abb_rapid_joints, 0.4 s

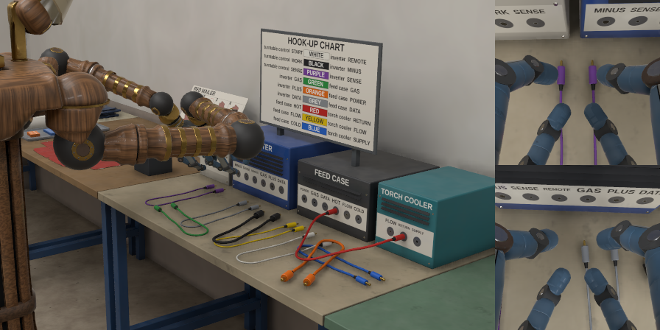R joints 17 86 -87 100 -129 88 35, 782 80 148, 58 2 -81, -55 -73 -41, 48, tips 0 -42 179, 42 0 179, 0 25 179, -25 0 179. L joints 55 103 -103 116 -120 57 28, 776 263 119, 58 -1 -81, 56 -72 41, 47, tips 0 42 179, 42 0 179, 0 -25 179, -25 0 179. Torso joints 204. Base. Camera -653 -1921 821, 58 77 -26, 80 -60 1
T_ROB_R: MoveAbsJ [16.9,86.2,-86.7,100.0,-128.7,87.7,35.2], vmax, fine, tool0;
T_ROB_R: g_MoveTo 48.1;
T_ROB_R: Set_thumb [0.0,-42.3,179.1];
T_ROB_R: Set_index [41.9,-0.3,179.0];
T_ROB_R: Set_middle [0.3,25.4,179.0];
T_ROB_R: Set_ring [-25.0,-0.5,178.6];
T_ROB_L: MoveAbsJ [55.3,102.9,-103.4,115.9,-120.2,57.0,28.2], vmax, fine, tool0;
T_ROB_L: g_MoveTo 47.4;
T_ROB_L: Set_thumb [0.0,42.1,179.0];
T_ROB_L: Set_index [42.4,0.2,179.0];
T_ROB_L: Set_middle [-0.1,-24.9,178.5];
T_ROB_L: Set_ring [-25.0,0.2,179.1];
Set_torso [203.8];
Set_base [0.0,0.0,0.0];

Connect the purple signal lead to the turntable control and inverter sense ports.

T_ROB_R: MoveAbsJ [9.4,86.7,-86.5,94.2,-128.2,88.4,36.4], vmax, fine, tool0;
T_ROB_R: g_MoveTo 47.8;
T_ROB_R: Set_thumb [0.0,-42.0,178.3];
T_ROB_R: Set_index [42.3,-0.3,179.1];
T_ROB_R: Set_middle [0.2,25.1,178.8];
T_ROB_R: Set_ring [-24.8,-0.2,177.9];
T_ROB_L: MoveAbsJ [58.2,101.0,-105.4,115.5,-121.7,54.6,25.8], vmax, fine, tool0;
T_ROB_L: g_MoveTo 47.0;
T_ROB_L: Set_thumb [0.0,42.6,179.5];
T_ROB_L: Set_index [42.0,0.1,178.9];
T_ROB_L: Set_middle [-0.2,-24.8,178.6];
T_ROB_L: Set_ring [-24.7,0.6,178.3];
Set_base [0.1,0.0,0.0];
